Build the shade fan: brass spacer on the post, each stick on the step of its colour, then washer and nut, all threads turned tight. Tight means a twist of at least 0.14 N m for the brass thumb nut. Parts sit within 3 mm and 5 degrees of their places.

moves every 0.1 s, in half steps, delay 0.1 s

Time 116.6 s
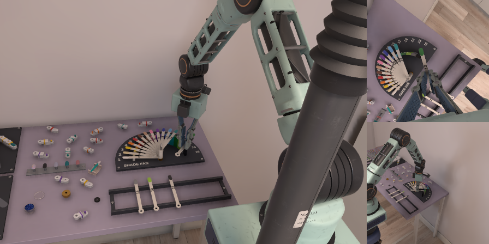C535 R512684484501600499586499450009e539549431

R457504558502518502500
R472504538
R482506524
R488506516
R492506508
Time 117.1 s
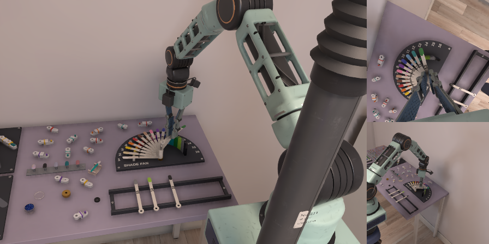C535 R505685494500600500582500443009e535557435

R496504504
hold
hold
hold
R500504502
R500506502
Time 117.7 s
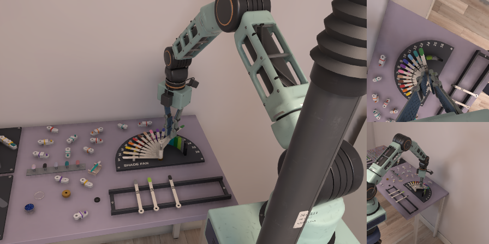C535 R504686494500600500582500443009e534558435

R500510502
R500512500
R500510500
hold
hold
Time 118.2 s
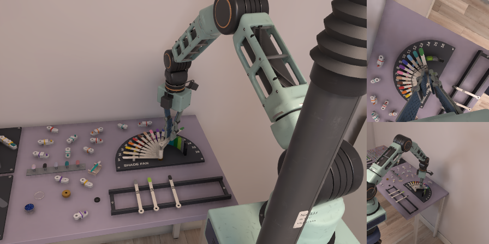C535 R504688495500600500582500443009e534559436

hold
R500518500
R500534500
R500526500
hold
hold
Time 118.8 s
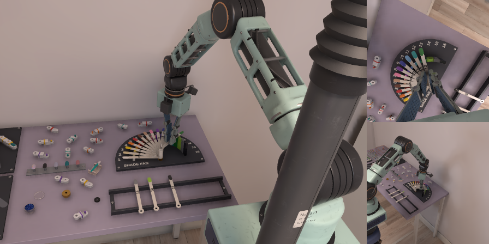C535 R504693495500600500582500443009e533562437

R500500500
R500500500500500500510
R500500500500500500506
hold
hold
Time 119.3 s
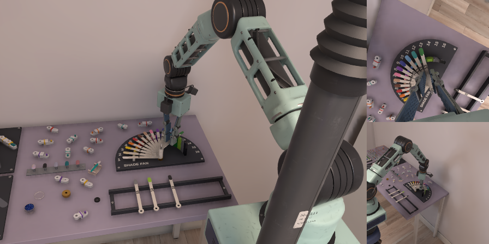C535 R504693495500600500582500443015e533562437

R500496500
R498476494
R496456482500498500500
R490452452500488500500
R483462422500472498500
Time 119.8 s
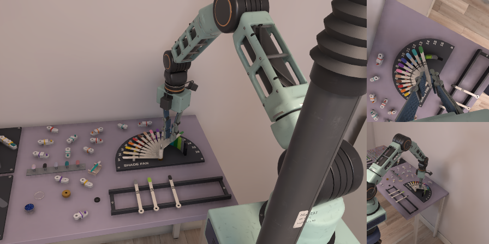C535 R503686492499600500583501444015e534558435

R475478398500450498500
R471492384500432500500e504454460
R471504380498424500500e504464466
R473512386498428500500e494476472
R477528402498442500500e482492482
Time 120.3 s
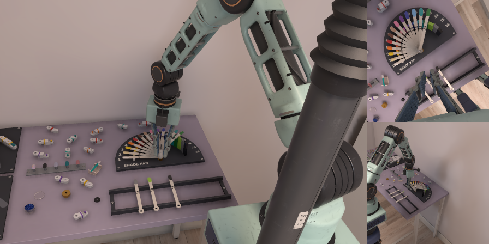C535 R496684460500600501600500503015e533543422

R481544420498456498500e474510494
R488558448498476498500
R492560468500490500500
R498546484
R500530490
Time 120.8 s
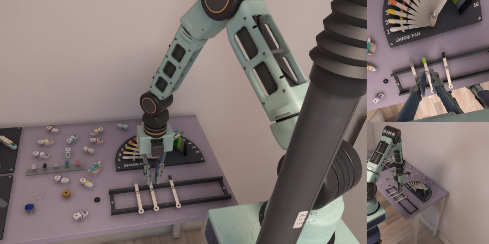C535 R493696446500600500597499525015e526547422

R498518498
R500512500
hold
hold
R500500500
hold
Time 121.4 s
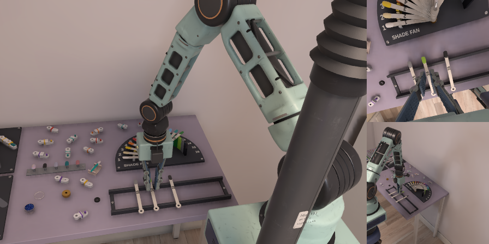C535 R493700446500600500597500525015e523551423

hold
R500506496
R502512490
R504512482
R506508478
R506506478
R506506480
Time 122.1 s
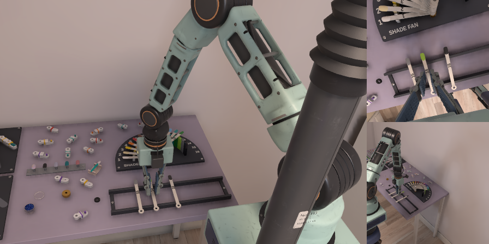C535 R493703442500600500597500525015e521551421

R504504488
hold
hold
hold
R498500500500500500485
hold
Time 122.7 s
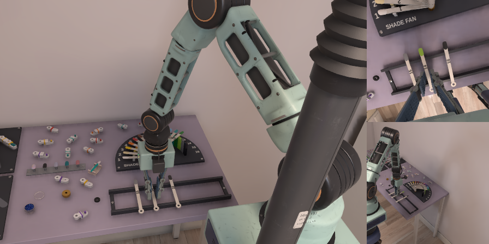C535 R494703439500600500597500525015e520551421

hold
hold
hold
hold
R500490500
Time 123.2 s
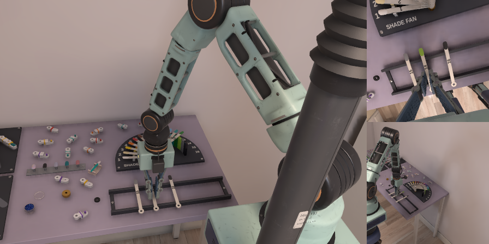C535 R494703439500600500597500525009e520551421

R500472500
R502450506500506500500
R504432518498516500500
R508430534498526500500
R512442552500536500500
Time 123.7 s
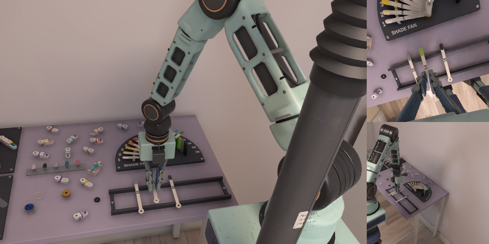C535 R494691442500600500599500517009e528542417

R515462570500548500500
R517480584500560500500
R521492596500568500500
R523498602500572500500
R525500606500570500500
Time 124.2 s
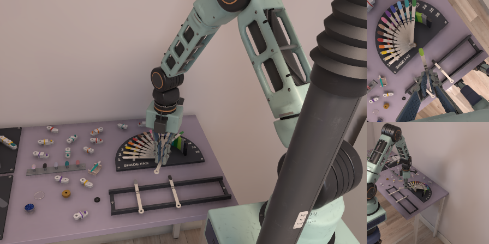C535 R499684464500600500593500464009e532544423

R525502610502562500500
R523502600502546500500
R517502576502524500500
R512504554502510500500
R506508532
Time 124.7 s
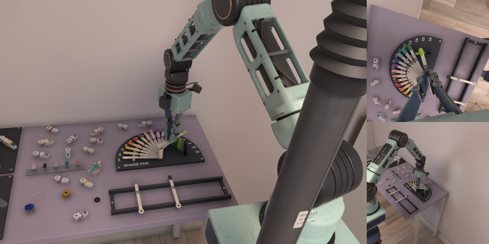C535 R505684489500600499570500429009e532554432

R504508520
R502506512
R500504506
hold
hold
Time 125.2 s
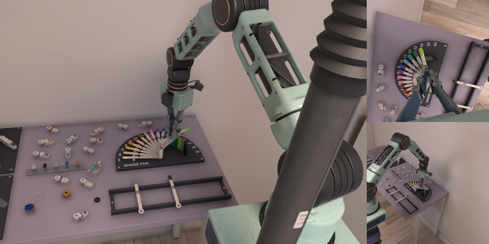C535 R506686493500600500570500428009e533557433

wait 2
R502502500
R502506500
R500510500
R498512500
R500508500
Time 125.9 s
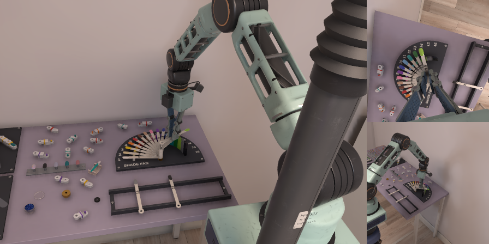C535 R506687493500600500570500428009e532558434

R500504500
hold
hold
R500514500
R500526500
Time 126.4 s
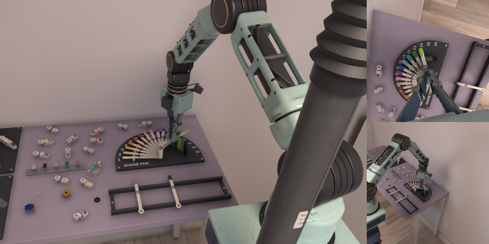C535 R506688493500600500570500428009e532559435

R500522500
hold
hold
R500500500500500500510
R500500500500500500506
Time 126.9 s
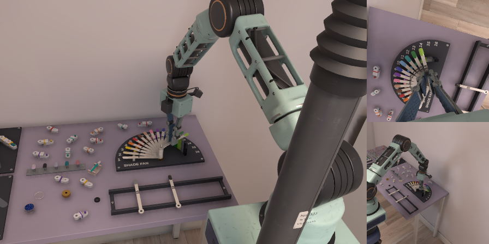C535 R506692493500600500570500428009e532560435

hold
hold
R500496500
R498478494
R492458482500498500500
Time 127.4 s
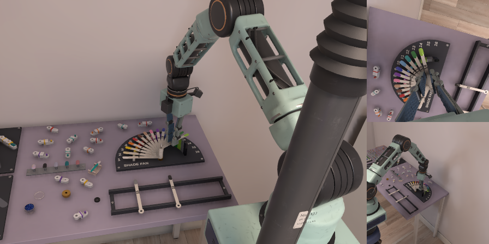C535 R506691493500600500570500428015e532559434

R478456454500488500500e502456470
R463466426500472500500
R455480408500452498500
R453492402500436498500
R455500404498428500500
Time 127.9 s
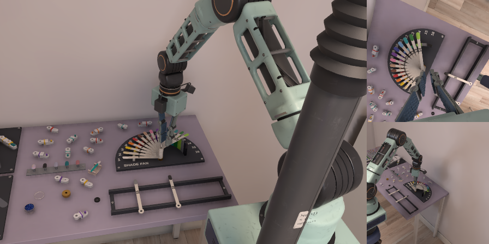C535 R498682476500600501587500450015e530547424

R457502408498426500500
R455508410500428500500
R455518408500434500500
R461536420498448500500
R471552440498466500500
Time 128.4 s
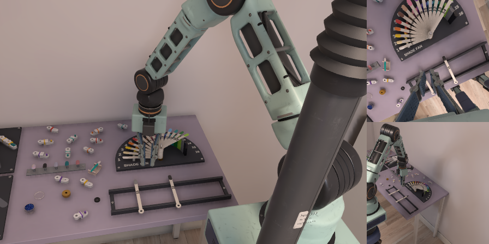C535 R485685450500600501599500514015e525545418

R482556462498484500500
R490552476
R496538488500500500500
R498526496
R498516498
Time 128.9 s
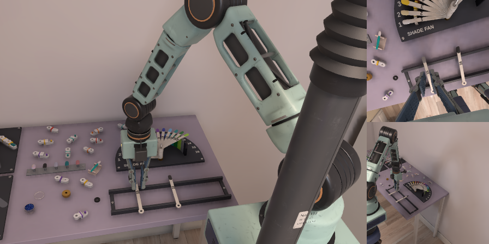C535 R482698442501600500597499525015e518552419

R500510500
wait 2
R500500500
hold
R500502500
R500506496
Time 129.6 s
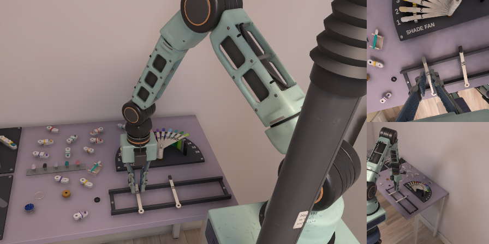C535 R482700442500600500597500525015e517553419

R502512490
R504512482
R506508478
R506506476
R506506480
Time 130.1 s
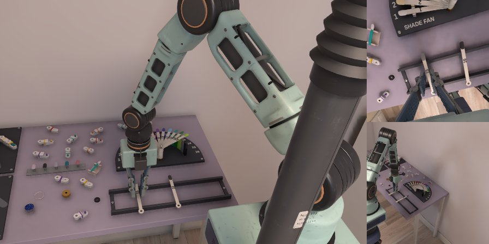C535 R483703438500600500597500525015e515553418

R504504488
hold
hold
hold
R498500500500500500485
hold
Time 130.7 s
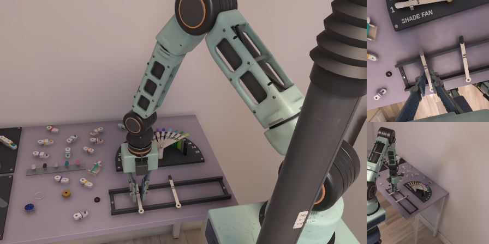C535 R483703436500600500597500525015e514553417

R500500500
hold
hold
hold
R500490500
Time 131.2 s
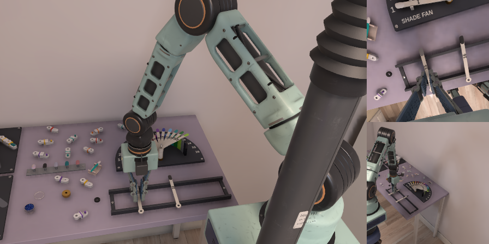C535 R483703436500600500597500525009e514553417

R500470500
R504446508500506500500
R510428520500518500500
R518428538498532500500
R527444560498546500500e544472508
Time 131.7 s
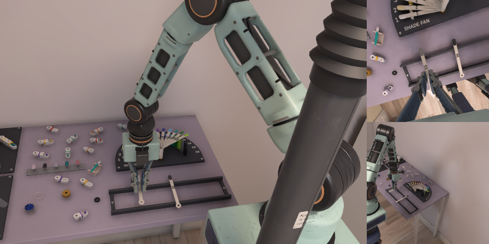C535 R484690439500600501599500515009e522543414

R533466578500560500500e532490518
R539484588500572498500
R541494592500578498500
R541500594500578500500
R545502598502576500500
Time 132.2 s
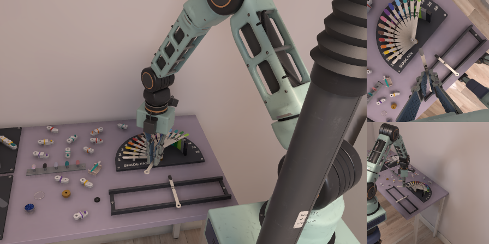C535 R493683459500600499592499460009e527543419

R547500606502570500500
R545502600502556500500
R537504580502532500500
R527504558502514500500
R514506536
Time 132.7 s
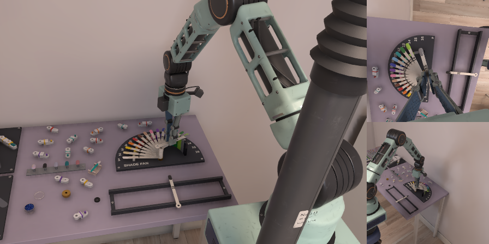C535 R506684486500600500555500417009e531553430

R508508522
R504506512
R504504506
hold
hold
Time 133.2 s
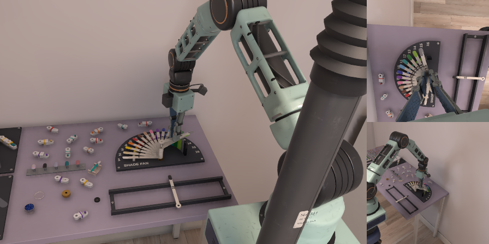C535 R508686491500600500555500416009e531555432

R500500500
hold
R500502500
R498504500
R498508500
R500512500
R500512500
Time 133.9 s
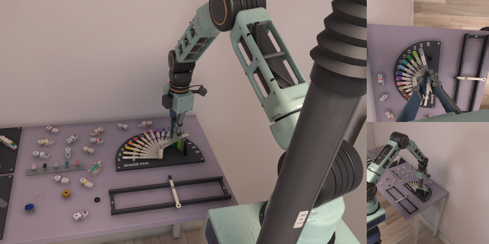C535 R508687491500600500555500416009e531556432

hold
hold
hold
R500512500
R500522500
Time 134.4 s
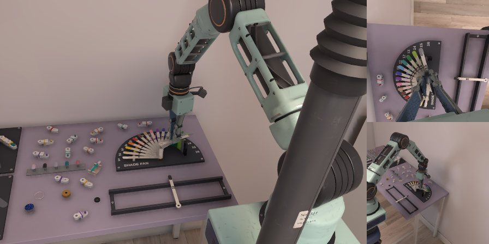C535 R507689491500600500555500416009e530557433

R500518500
hold
hold
R500500500500500500510
R500500500500500500506
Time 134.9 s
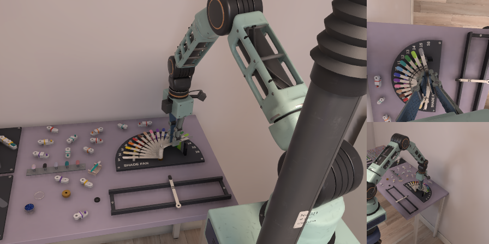C535 R507691491500600500555500416010e530558433

hold
hold
R500496500
R502480494
R502462482500498500500
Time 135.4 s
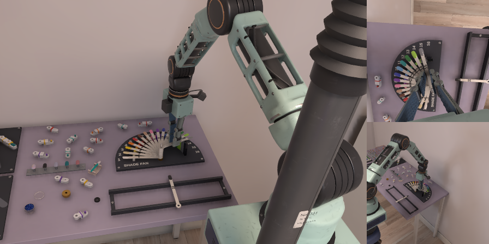C535 R508690490500600500555500416015e530557433

R502458458500480500500
R501470434500460500500
R501482424500442500500
R501492424500432500500
R503500430498428498500
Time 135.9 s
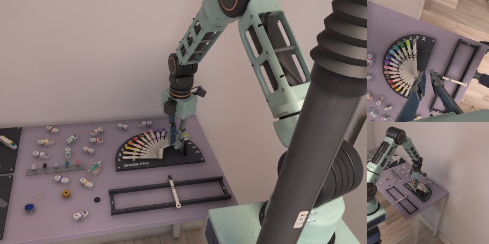C535 R508682474500600501583501445015e535544424

R503506434498426498500
R501512434498426500500
R501518432498428500500e518490498
R503532440500436500500
R502548450500448500500
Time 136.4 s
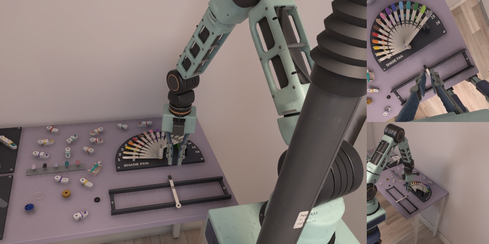C535 R509687456500600501600500510015e538541422

R500554462498468500500
R500552476498486500500
R502540486
R502526494
R500516498
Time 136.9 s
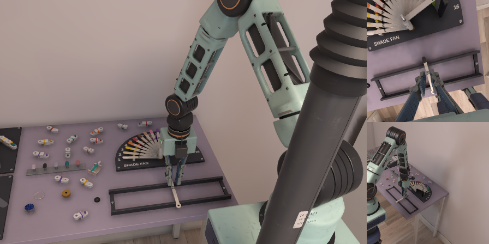C535 R509699450500600500597500525015e533547426

R500510500
R500504500
hold
hold
R500506496
R502512490
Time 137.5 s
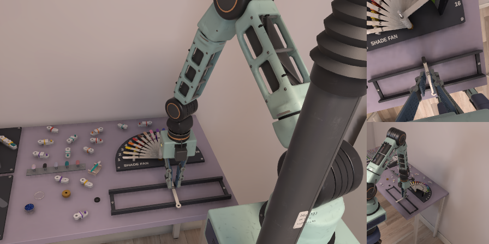C535 R509701449500600500597500525015e532549427

R504512484
R506508480
R506506476
R506506478
R502504488
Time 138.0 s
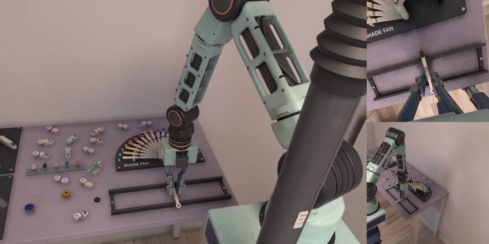C535 R510703444500600500597500525015e529549426

hold
R500500500
hold
R500500500500500500485
hold
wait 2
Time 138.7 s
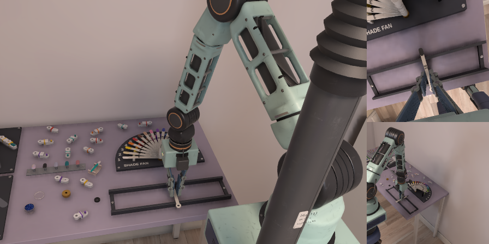C535 R510703444500600500597500525009e529549426

hold
hold
R500496500
R500480500
R500460504500502500500
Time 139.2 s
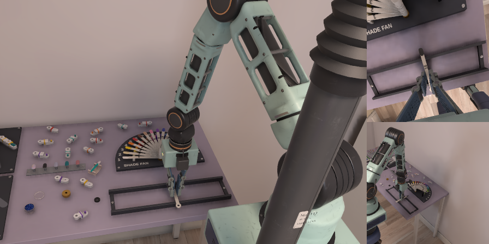C535 R510702443500600500597500525009e530548425

R500440514500520500500
R498430526500542500500
R498438540500558500500
R498454554498568500500
R497472564498574500500
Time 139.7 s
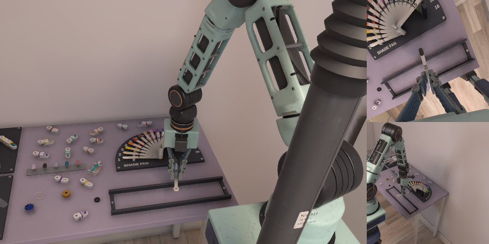C535 R510687451500600501600500490009e536538419

R497486568500576500500
R497496570502578498500
R497500572502578498500
R497500578500576500500e484530522
R497500582502570500500e488534526
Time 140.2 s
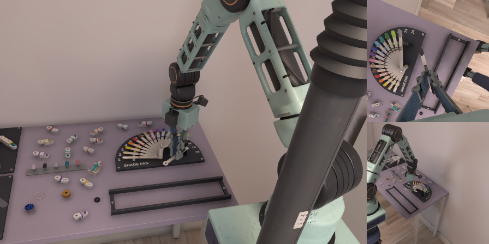C535 R509684470501600500568499426009e531545422

R499502578502554500500e488534526
R499504566502532500500
R498506548502516502500
R498508530
R498506518
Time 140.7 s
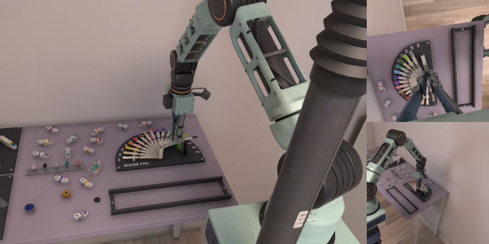C535 R509685487500600500537500407009e530553429

R500506510
hold
hold
hold
R498504500
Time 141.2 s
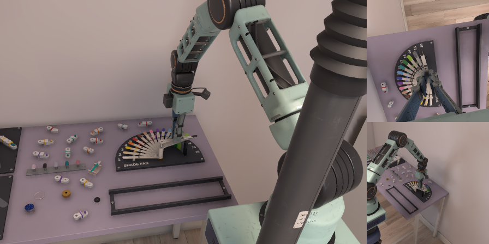C535 R509686489500600500537500407009e530554430

R498508500
R500510498
R500512498
R500508500
hold
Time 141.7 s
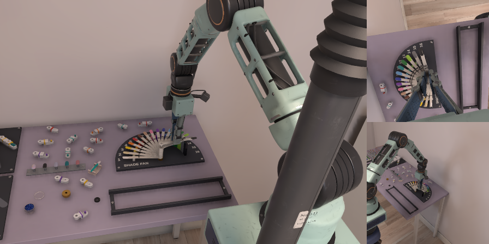C535 R509688489500600500537500407009e529555430

hold
R500510500
R500518500
hold
hold
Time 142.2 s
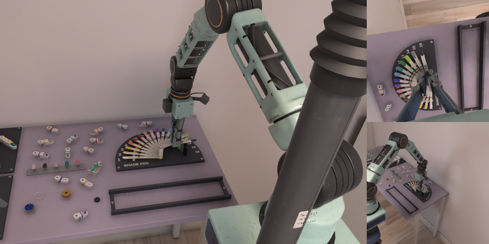C535 R508690489500600500537500407009e529557431

R500500500
hold
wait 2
R500498500500500500519
R500496500
hold
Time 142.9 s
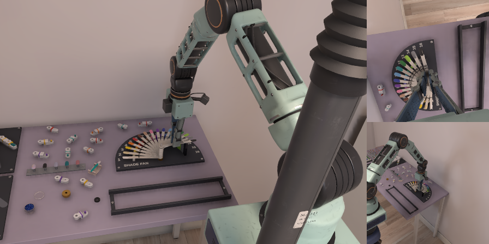C535 R508690489500600500537500407015e529556431

R500496498
R494480494
R484462484
R458462460500496498500
R431474435500492498500
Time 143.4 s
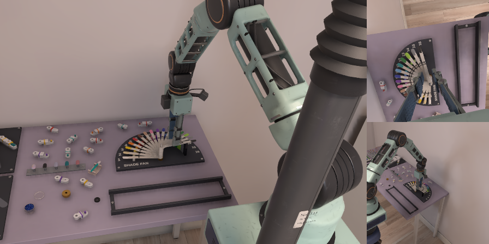C535 R506685486500600500538500407028e529553429

R415490419500488500500
R411498415500482500500
R411500413498478500500
R409500415498476500500
R409500415500474500500
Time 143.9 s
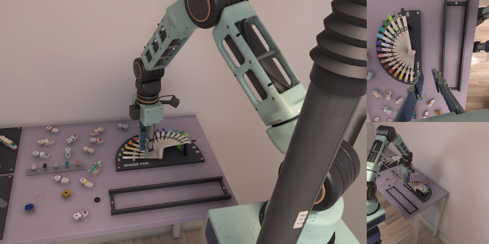C535 R480682462500600500554500416028e516548413

R409502415500474500500
R411510415500476500500
R417524421500480500500
R433546435498486500500
R452562454
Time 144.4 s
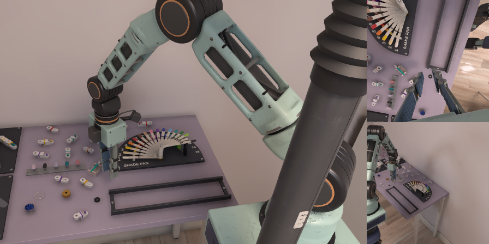C535 R457688440501600500570500428028e504553403

R470564472500498502500
R484556484
R492540492
R496526496
R498516498
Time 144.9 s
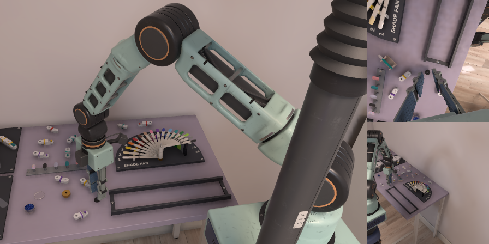C535 R453701435500600500570500429028e497563402

R500510500
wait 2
R500500500
hold
R500502500
R498508500
